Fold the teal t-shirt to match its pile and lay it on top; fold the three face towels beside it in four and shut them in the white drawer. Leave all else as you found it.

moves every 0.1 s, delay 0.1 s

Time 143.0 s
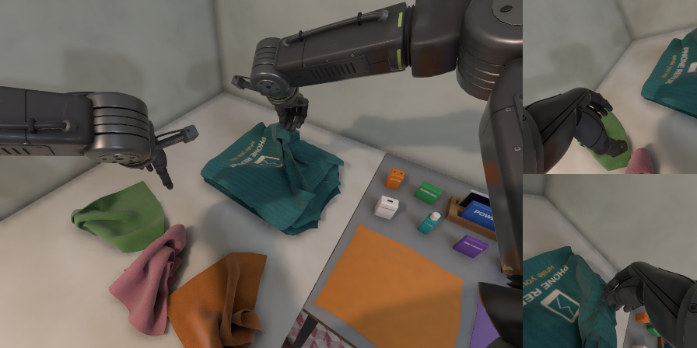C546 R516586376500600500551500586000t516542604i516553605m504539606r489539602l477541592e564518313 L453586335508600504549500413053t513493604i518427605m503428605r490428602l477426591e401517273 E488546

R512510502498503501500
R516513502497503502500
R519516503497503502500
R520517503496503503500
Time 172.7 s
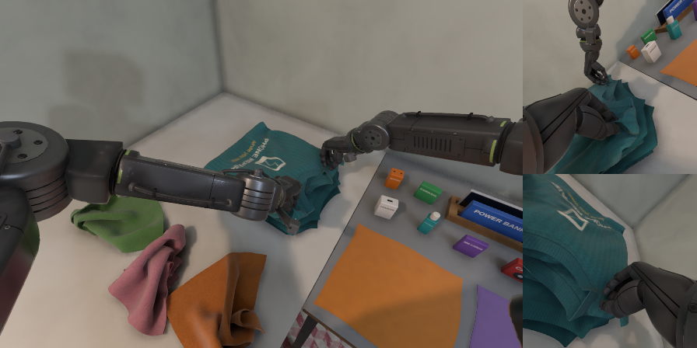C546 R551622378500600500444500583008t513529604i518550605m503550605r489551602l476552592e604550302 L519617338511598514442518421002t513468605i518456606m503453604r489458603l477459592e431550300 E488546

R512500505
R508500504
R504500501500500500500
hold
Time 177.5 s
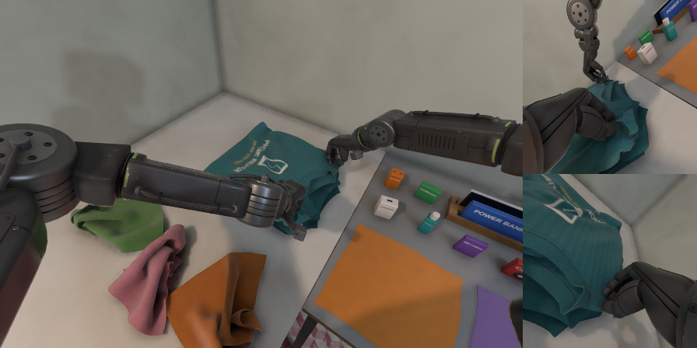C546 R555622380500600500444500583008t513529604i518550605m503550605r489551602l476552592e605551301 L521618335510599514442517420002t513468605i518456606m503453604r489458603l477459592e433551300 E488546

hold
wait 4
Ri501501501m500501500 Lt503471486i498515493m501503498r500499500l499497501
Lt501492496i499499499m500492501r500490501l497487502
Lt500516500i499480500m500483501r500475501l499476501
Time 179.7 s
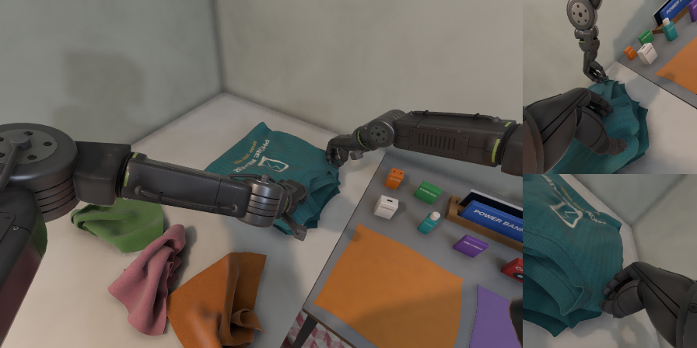C546 R555622380500600500444500583008t513529604i518550605m503550606r489551602l476552592e605551301 L521618336510599514442517420049t513491604i517430605m503430605r490430602l477428592e433551300 E488546

Rm500500499
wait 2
R499498499t500499500i500501500m500501500l501501500 L499498498
R499491499t500493500i500507500m500507500r500506500l501506500 L499491498
R499482499t500488500i500515499m500513500r500509500l501509500 L499483498e499484499
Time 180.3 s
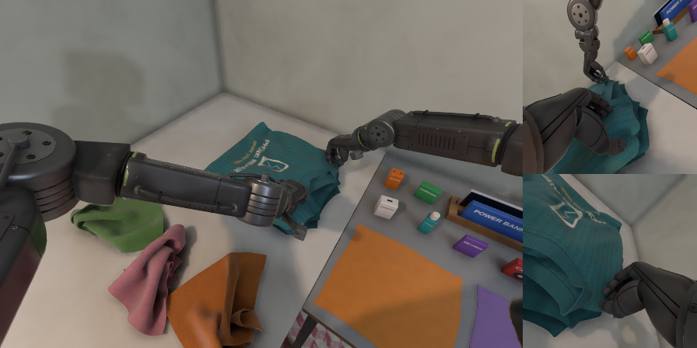C546 R555622380500600500444500583009t513528604i518550605m503550605r489551602l477553592e605551301 L521617335510599514442517420049t513491604i517430605m503430605r490430602l477428592e433551300 E488546

R499470499t500484500i500520499m500513500r500512500l499515500 L498473497499499500500
R499460498t500484500i500516500m500514501r500515500l500516500 L497465495498498501500
R499457498m500511501 L496463494498497501500
R500458498i500503501m500507500r500508500 L495464493498497501500
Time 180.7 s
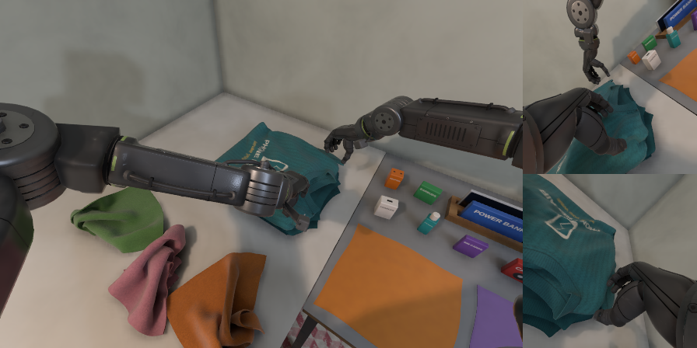C546 R555612380500600501444500583045t513511605i518571605m503567605r489567602l477571592e606548300 L520609335509599513443516419049t513491604i517430605m503430605r490430602l477428592e432545300 E488546

R500461498t500497500l500502499e502487496 L492468493497496501500
R501464497500501500500e502487496 L488471493497494501500
R501465495l500501500 L483473493497492502500
R502466494501502501500 L479473493498491502500e489476490
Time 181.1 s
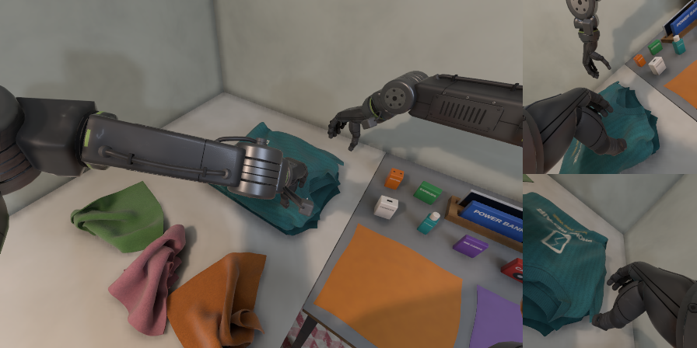C546 R556599380500600501444500583053t513506605i518573606m503572605r489572602l477574591e607544298 L517598333507599510448513416049t513491604i517430605m503430605r490430602l477428592e430536298 E488546

R502467492502502501500 L474474493498489502500
R503468491502503502500 L470475493497488501500
R504469490503503502500 L465476494497486501500
R504470489503504502500 L460478494497485501500
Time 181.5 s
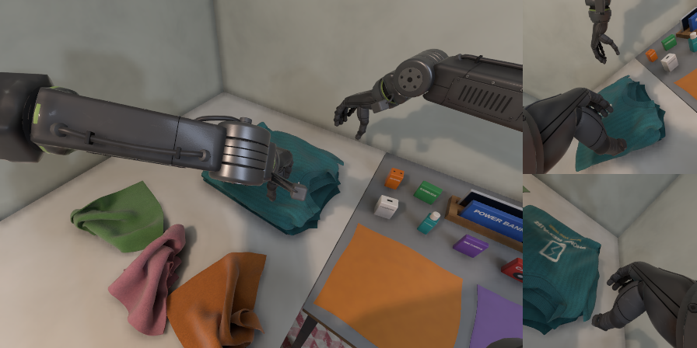C546 R557588377498600503447497584053t513506605i518572606m503572605r489572602l477574592e610541294 L509589331505600508459509409049t513491604i517430605m503430605r490430602l477428592e425528294 E488546

R505472487503504502500 L455480493497483501500e474484482
R506473486504504502500 L452482493497482501500e472485480
R506476485504505502500 L448483493497480501500e471486478
R507478484504505502500 L444486493496479501500e470488475
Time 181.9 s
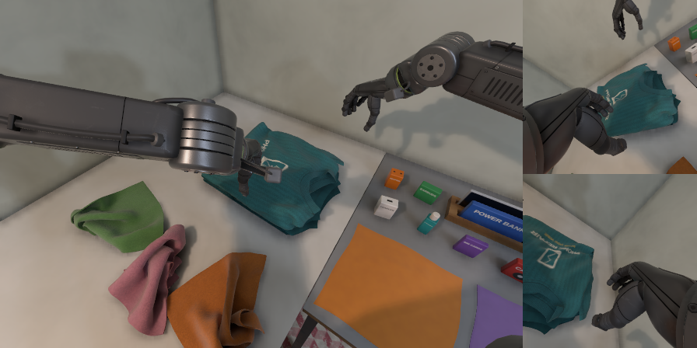C546 R559579374496600507451492587053t513506605i518572606m503572605r489572602l477574592e614541289 L494583329503600506478506403049t513491604i517430605m503430605r490430602l477428592e416523288 E488546

R507480483505505503500 L440489493496477501500e471483470
R507482483505505503500 L438492493496477501500e475479467
R507486485505505502500 L445493494497479501500e480478468
R506490487503504502500 L456496494497483500500e484485475
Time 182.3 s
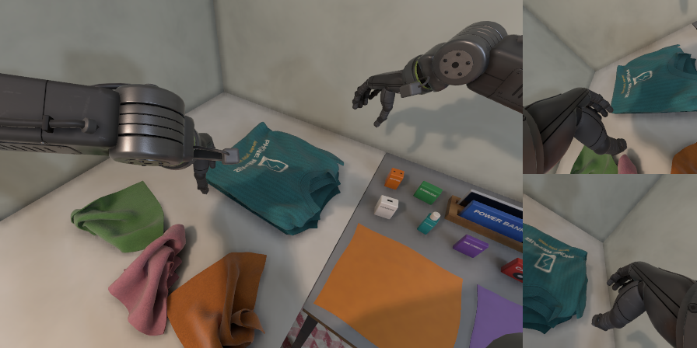C546 R561572369494599513457485589053t513506605i518572606m503572605r489572602l477574592e618542283 L474579327501600502503502400049t513491604i517430605m503430605r490430602l477428592e406518278 E488546

R503494492502503501500 L472498496
R501497496
L494500499500498501500
hold
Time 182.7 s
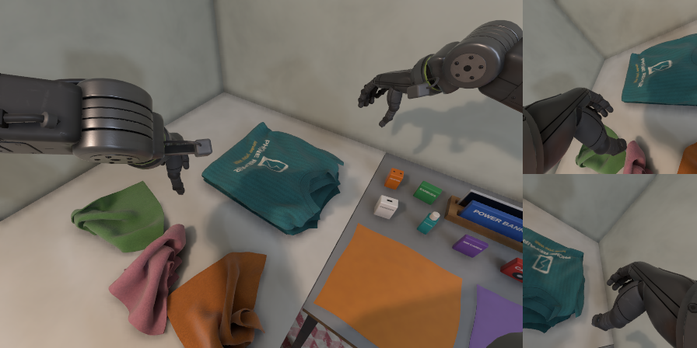C546 R563571367493599516460483590053t513506605i518572606m503572605r489572602l477574592e620544280 L465578326501600500515500401049t513491604i517430605m503430605r490430602l477428592e401514272 E488546

hold
hold
E508502
E531506
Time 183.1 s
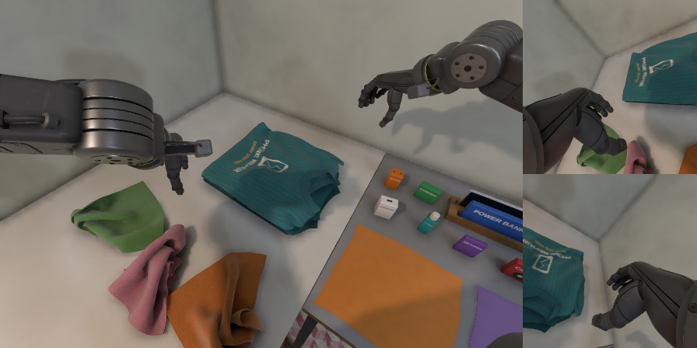C546 R563571367493599516460483590053t513506605i518572606m503572605r489572602l477574592e620544280 L465578326501600500515500401049t513491604i517430605m503430605r490430602l477428592e401514272 E489546

E565512
E597518
E618522
E624523
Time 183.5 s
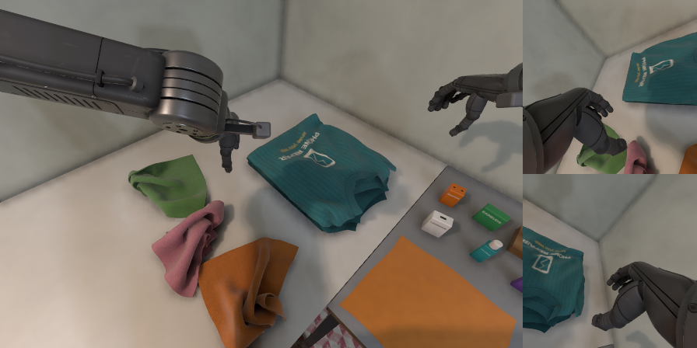C549 R599570344498599517487483598053t513506605i518572606m503572605r489572602l477574592e629543244 L494577333501600500486500401049t513491604i517430605m503430605r490430602l477428592e417513299 E505549

E613521
E585516
E550509
hold
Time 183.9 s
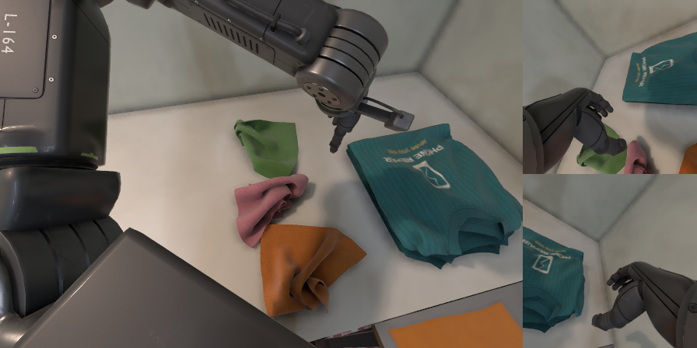C554 R639568290506599516532483593053t513506605i518572606m503572605r489572602l477574592e621541187 L539576327500600500444500417049t513491604i517430605m503430605r490430602l477428592e456512331 E532554

hold
hold
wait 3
R498498500 L499498500
R498493500e500492501 L499493500e500495500
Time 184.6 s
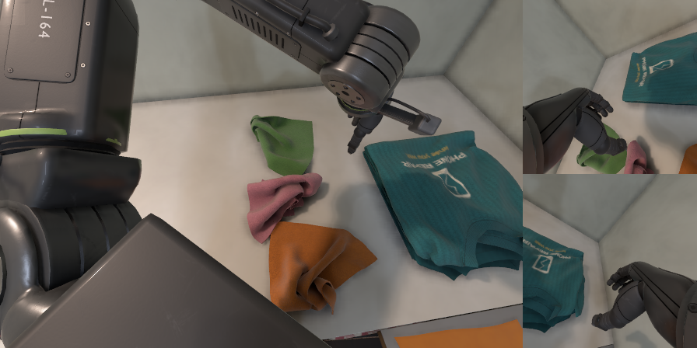C554 R641568283506599516537483591053t513506605i518572606m503572605r489572602l477574592e618541182 L544576325500600500440500420049t513491604i517430605m503430605r490430602l477428592e461511333 E534554

R498484499e500484501 L499485500e500487500
R499474499e500477501 L498476499e499479500
R498469499e500474502 L498470499e499474500
R498470500e501472502 L498470499e500473500
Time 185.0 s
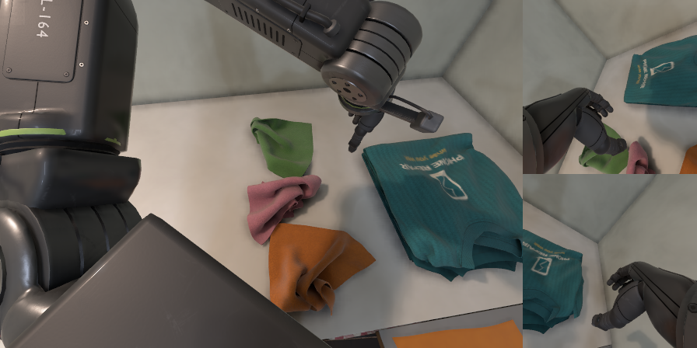C554 R641567283506599516537483591053t513506605i518572606m503572605r489572602l477574592e618540181 L544575325500600500440500420049t513491604i517430605m503430605r490430602l477428592e460511333 E534554

R498471500e500472502 L499471500e500473500
R499474500e500473501 L499474500e501475500
R499478500e500475501 L499478500e501477501
R499485499e500481500 L498486500e502482502
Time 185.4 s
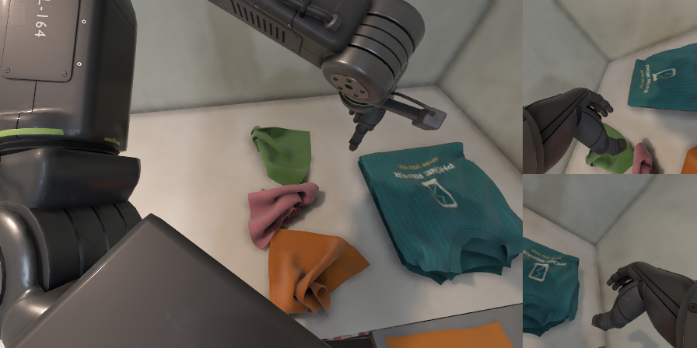C554 R641566283506599516537483591053t513506605i518572606m503572605r489572602l477574592e618540182 L544574325501600500440500420049t513491604i517430605m503430605r490430602l477428592e460511333 E534554

hold
hold
R498499500
hold
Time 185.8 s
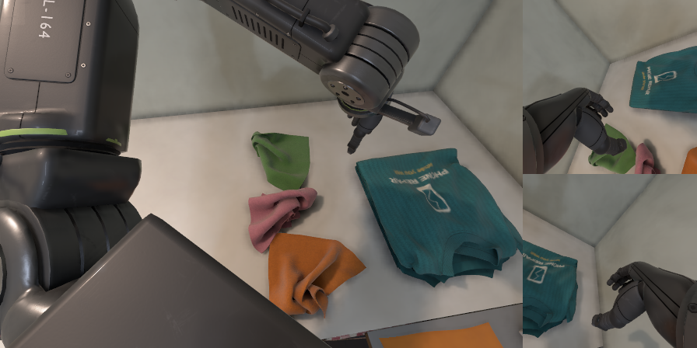C554 R641568283506599516537483591053t513506605i518572606m503572605r489572602l477574592e618541181 L544576325500600500440500420049t513491604i517430605m503430605r490430602l477428592e461512333 E534554

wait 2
B499500502
B496501509
B492502520
B486503531
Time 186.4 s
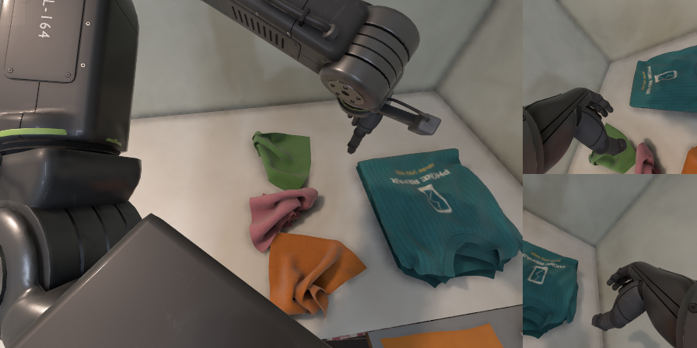C554 R641569283506599516537483591053t513506605i518572606m503572605r489572602l477574592e618541181 L544576325500600500440500420049t513491604i517430605m503430605r490430602l477428592e460511333 E534554

B481504542
B477505552
B474506560
B471506567
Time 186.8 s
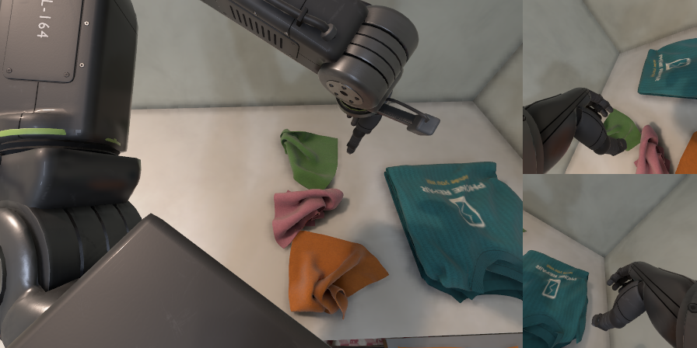C554 R641568283506599516537483591053t513506605i518572606m503572605r489572602l477574592e618541181 L544576325500600500440500420049t513491604i517430605m503430605r490430602l477428592e460511333 E534554

B469506572
B467506575
B466507576
B467507576
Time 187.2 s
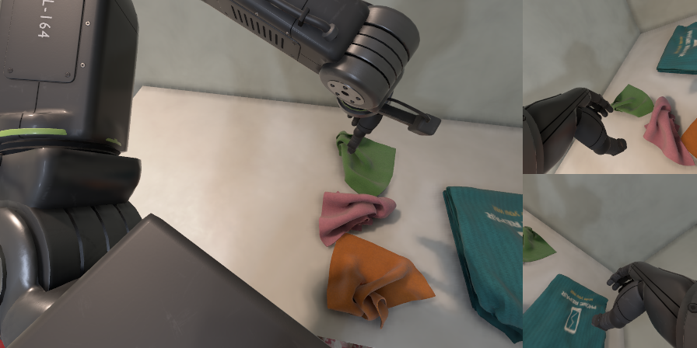C554 R641568283506599516537483591053t513506605i518572606m503572605r489572602l477574592e618541181 L544576325500600500440500420049t513491604i517430605m503430605r490430602l477428592e460511333 E534554

L499499499 B468506574
B470506570
B472506563
B476505556
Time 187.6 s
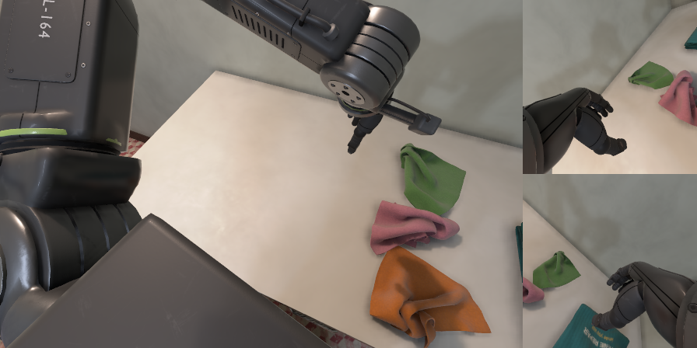C554 R641568283507599516537483591053t513506605i518572606m503572605r489572602l477574592e619541181 L544576325501600500440500420049t513491604i517430605m503430605r490430602l477428592e461511333 E534554

B480504547
B484504537
B488503526
B494501514
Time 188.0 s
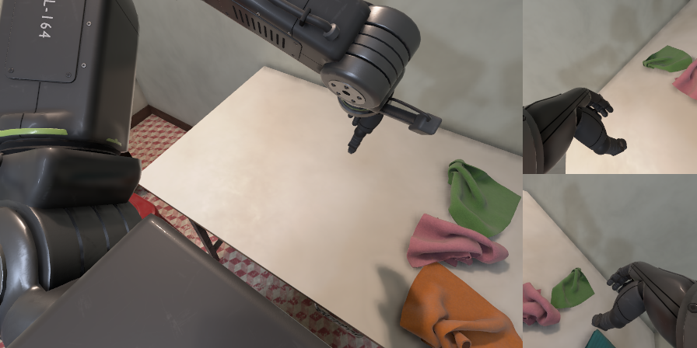C554 R641568283507599516537483591053t513506605i518572606m503572605r489572602l477574592e619541182 L544576325501600500440500420049t513491604i517430605m503430605r490430602l477428592e461512333 E534554

hold
hold
hold
hold
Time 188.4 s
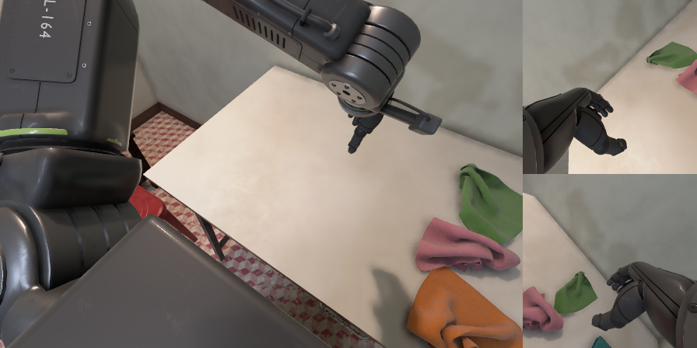C554 R641568283506599516537483591053t513506605i518572606m503572605r489572602l477574592e618540182 L544576325500600500440500420049t513491604i517430605m503430605r490430602l477428592e461512333 E534554

hold
hold
hold
hold
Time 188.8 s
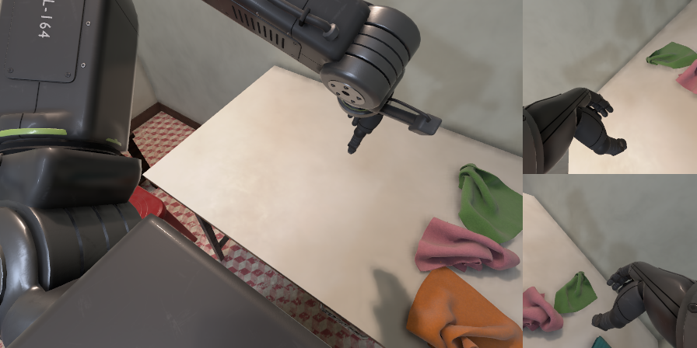C554 R641568283507599516537483591053t513506605i518572606m503572605r489572602l477574592e619541181 L544576325501600500440500420049t513491604i517430606m503430605r490430602l477428592e461511333 E534554

E498500
E484500
E456500
E422500
